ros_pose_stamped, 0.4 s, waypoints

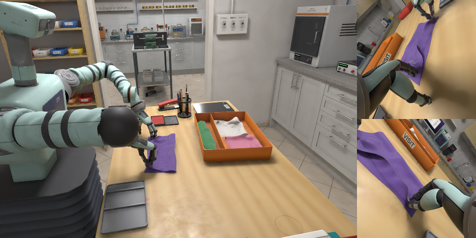R 399 -47 937, 0 0 -100, 100 0 0, 0, tips 12 33 105, 17 43 106, 3 40 105. L 391 200 925, -5 4 -100, -76 64 6, 63, tips 12 -1 104, 18 -77 105, 3 -77 105. Base. Camera 432 -791 1448, 11 90 -41, 99 -13 -3
right_pose: {position: {x: 0.3991, y: -0.0465, z: 0.9371}, orientation: {x: 0.707, y: 0.707, z: 0.001, w: 0.001}}
right_gripper: {position: 0.0000}
right_thumb: {thumb_x: 0.0124, thumb_y: 0.0331, thumb_z: 0.1053}
right_index: {index_x: 0.0174, index_y: 0.0431, index_z: 0.1058}
right_middle: {middle_x: 0.0028, middle_y: 0.0401, middle_z: 0.1051}
left_pose: {position: {x: 0.3909, y: 0.2005, z: 0.9253}, orientation: {x: 0.422, y: -0.906, z: -0.029, w: 0.012}}
left_gripper: {position: 0.0633}
left_thumb: {thumb_x: 0.0123, thumb_y: -0.0014, thumb_z: 0.1043}
left_index: {index_x: 0.0177, index_y: -0.0773, index_z: 0.1053}
left_middle: {middle_x: 0.0034, middle_y: -0.0773, middle_z: 0.1050}
base: {forward: 0.0000, left: 0.0000, turn_left: 0.000}

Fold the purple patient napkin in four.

right_pose: {position: {x: 0.3990, y: -0.0470, z: 0.9379}, orientation: {x: 0.705, y: 0.709, z: 0.003, w: 0.000}}
right_thumb: {thumb_x: 0.0139, thumb_y: 0.0484, thumb_z: 0.0997}
right_index: {index_x: 0.0166, index_y: 0.0335, index_z: 0.1019}
right_middle: {middle_x: 0.0034, middle_y: 0.0363, middle_z: 0.1032}
left_pose: {position: {x: 0.3907, y: 0.2007, z: 0.9238}, orientation: {x: 0.422, y: -0.906, z: -0.032, w: 0.014}}
left_gripper: {position: 0.0640}
left_thumb: {thumb_x: 0.0124, thumb_y: -0.0015, thumb_z: 0.1044}
left_index: {index_x: 0.0176, index_y: -0.0771, index_z: 0.1053}
left_middle: {middle_x: 0.0026, middle_y: -0.0783, middle_z: 0.1059}
base: {forward: -0.0001, left: 0.0001, turn_left: 0.000}
